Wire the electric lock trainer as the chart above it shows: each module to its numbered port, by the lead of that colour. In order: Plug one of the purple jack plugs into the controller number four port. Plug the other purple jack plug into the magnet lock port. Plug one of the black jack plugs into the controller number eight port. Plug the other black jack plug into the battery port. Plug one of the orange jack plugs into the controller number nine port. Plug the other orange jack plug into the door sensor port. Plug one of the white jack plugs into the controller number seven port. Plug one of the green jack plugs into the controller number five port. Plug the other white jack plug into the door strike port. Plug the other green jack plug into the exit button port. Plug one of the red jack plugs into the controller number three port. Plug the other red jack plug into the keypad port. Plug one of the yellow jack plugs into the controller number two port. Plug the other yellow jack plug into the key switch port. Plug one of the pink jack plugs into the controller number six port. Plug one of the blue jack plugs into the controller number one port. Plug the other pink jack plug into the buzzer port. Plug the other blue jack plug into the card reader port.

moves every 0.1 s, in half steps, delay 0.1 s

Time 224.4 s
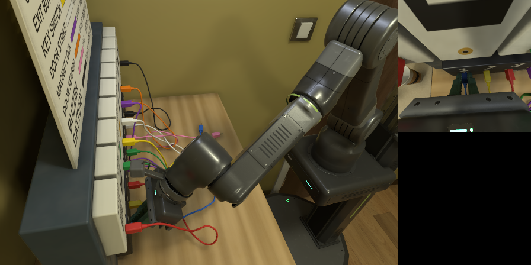C542 R475641328443581486477500597013e576547376

hold
hold
R501498502500500500500
hold
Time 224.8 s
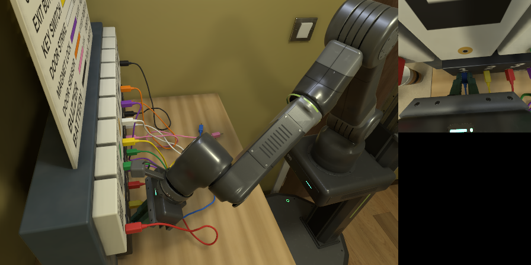C542 R475641328443581486477500597013e577547376

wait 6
R501498502500500500515
hold
hold
hold
hold
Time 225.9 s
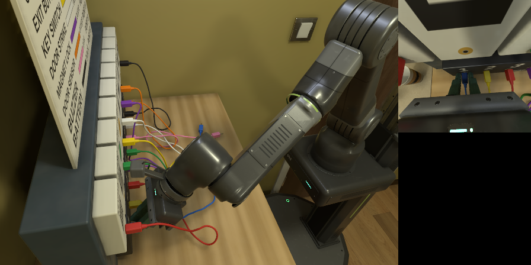C542 R475641328443581486477500597028e577547376

hold
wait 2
R505496504
R514492505498500501500
R537482510
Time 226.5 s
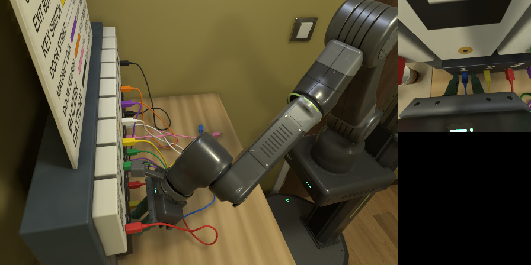C542 R476640328443581486477500597028e578546376

R563474516
R592476525
R609482532500496500500
R615484543500486500500
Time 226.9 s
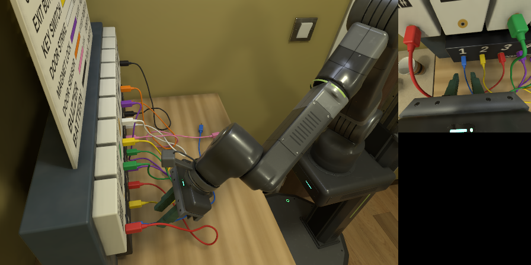C542 R494636332443581485476500597028e590537384

R610484554499476498500
R598484560499466498500
R580484560499462498500
R562486552499466498500
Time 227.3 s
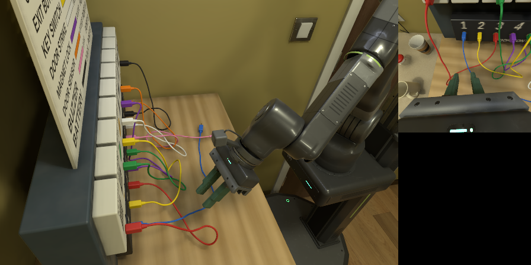C542 R513633343447581474458501591028e602530395

R545488539499472498500
R528492525499480498500
R517496513499488498500
R507498507
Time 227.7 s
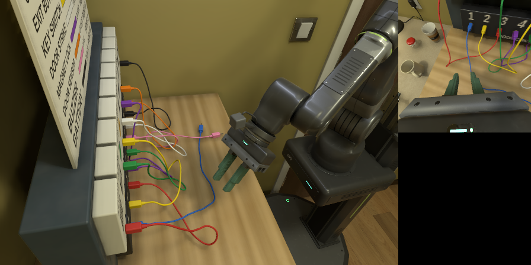C542 R522631350453580463441503581028e612526406

R502498503
hold
hold
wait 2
R502496506500502500500
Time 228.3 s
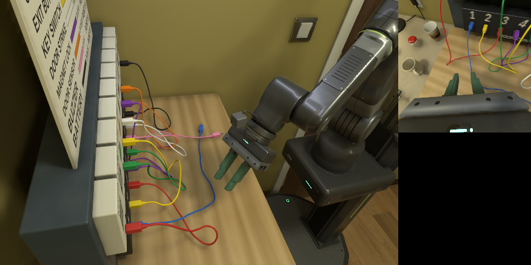C542 R522630350454581463441503581028e612526406

R501490512500506500500
R500480524500514500500
R498468538500522500500
R495452558502536499500
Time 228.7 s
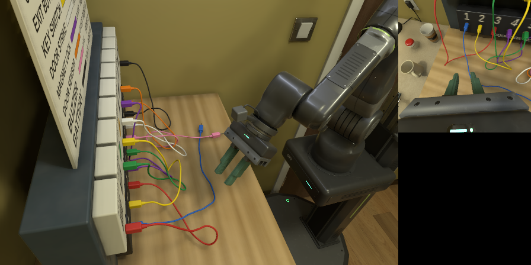C542 R522628354451581467447503585028e614525408

R492444575503550500500
R490448579503564500500
R490458579503572500500
R490468571503576500500
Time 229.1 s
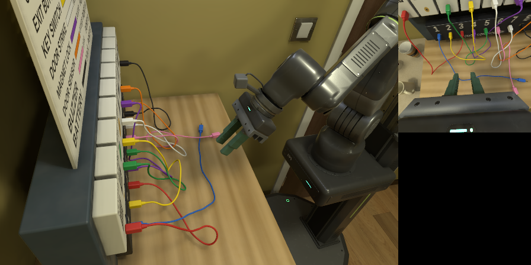C542 R520617369443581489484502599028e622524415

R491474566503578500500
R492482560503580500500
R492488557503580500500
R493492555502580499500
